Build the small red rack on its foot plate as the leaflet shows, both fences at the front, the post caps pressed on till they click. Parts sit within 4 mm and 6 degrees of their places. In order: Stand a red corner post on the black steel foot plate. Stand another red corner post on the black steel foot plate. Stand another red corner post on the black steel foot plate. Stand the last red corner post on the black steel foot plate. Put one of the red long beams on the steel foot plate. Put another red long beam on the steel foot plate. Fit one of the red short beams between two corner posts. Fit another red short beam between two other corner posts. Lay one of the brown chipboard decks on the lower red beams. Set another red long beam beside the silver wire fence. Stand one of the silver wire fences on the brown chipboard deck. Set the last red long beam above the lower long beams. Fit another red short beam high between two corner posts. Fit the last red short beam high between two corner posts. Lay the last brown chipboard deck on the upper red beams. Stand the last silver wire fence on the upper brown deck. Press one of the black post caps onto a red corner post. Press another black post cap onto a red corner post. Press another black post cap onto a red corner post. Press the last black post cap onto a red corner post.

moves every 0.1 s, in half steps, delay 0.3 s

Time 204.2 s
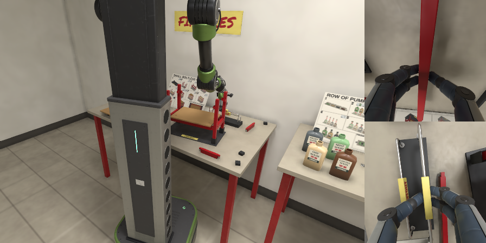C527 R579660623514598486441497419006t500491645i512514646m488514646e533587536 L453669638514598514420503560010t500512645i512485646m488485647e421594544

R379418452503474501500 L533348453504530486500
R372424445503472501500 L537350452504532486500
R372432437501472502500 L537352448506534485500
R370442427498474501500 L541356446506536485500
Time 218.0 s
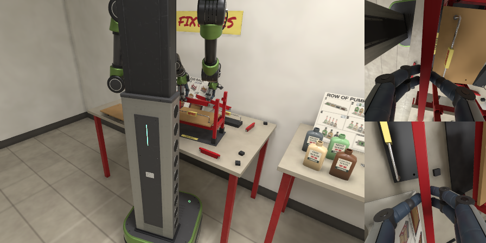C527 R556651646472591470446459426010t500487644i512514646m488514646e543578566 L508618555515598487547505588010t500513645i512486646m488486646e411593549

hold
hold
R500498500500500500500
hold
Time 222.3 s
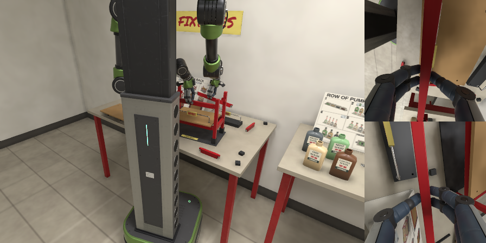C527 R557648646471590467447456427010t500487644i512513646m488513646e544576569 L515626565516598490547502588010t500513646i512486646m488486646e415594547

hold
L497502499t500481492i500518492m500517492
L497504499t500494498i500506498m500506498
Lt500501500i500499500m500499500
Lt500502500i500498500m500498500
Lt500503500i500497500m500497500
L499498498t500504500i500496500m500496500
L499482498t500514499i500488500m500488500
L499462496i500490500m500490500
L499434496t500509500
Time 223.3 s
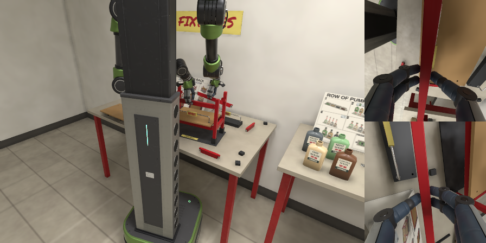C527 R557648646471590467447456427010t500487644i512513646m488513646e544576569 L515627565516598489547502588017t500517646i512483646m488483646e415594547

R497492492 L495418491
R485468475507496496500 L478428465500502494500
R470438453512492492500 L461458433497502486500
R451410430520490485500 L449506403498504480500m500499501
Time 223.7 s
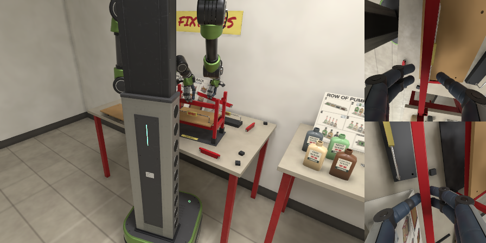C527 R557648646471590467447456427010t500487644i512513646m488513646e544576569 L515618564516598490547502588039t500529645i512473646m488473646e417594547

R435394412523488480500 L448548389497506478500
R426390404526488477500 L461590395497508478500
R424390403526488477500 L478618408495508478500
R426398404524488477500 L501638428494508481500
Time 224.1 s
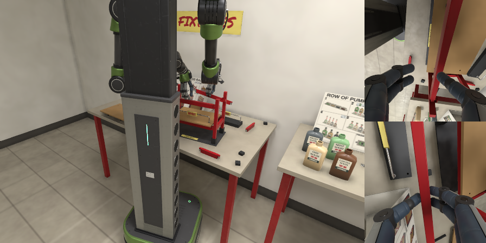C527 R551637638478594475448467421010t500487644i512513646m488513646e538586553 L509616552525596489549498587040t500529646i512473646m488472647e406592550

R429410408522488478500 L520646441494510483500
R432438409519490481500 L534636451496510487500
R437470411514492485500 L539616460496508489500
R448502425507496489500 L531578473
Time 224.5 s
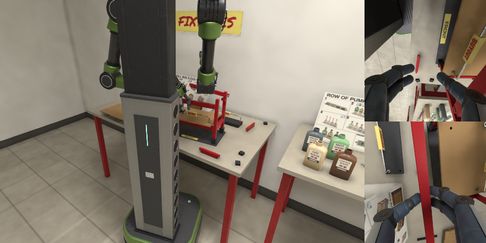C527 R540620623493599488451486414010t500487644i512513646m488513646e532593534 L508636539534593485552494585040t500529646i512473646m488472647e397590557

R464522442503498495500
R478524465
hold
hold
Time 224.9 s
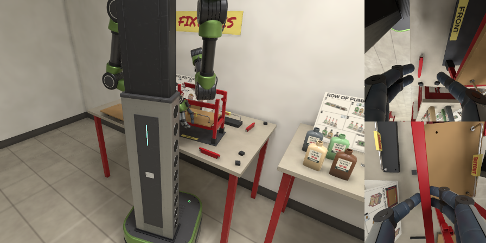C527 R531618611500600495453495412010t500487644i512513646m488513646e531594519 L513651534538591483555493583040t500529646i512473646m488472647e401591557

hold
L499500498
hold
hold
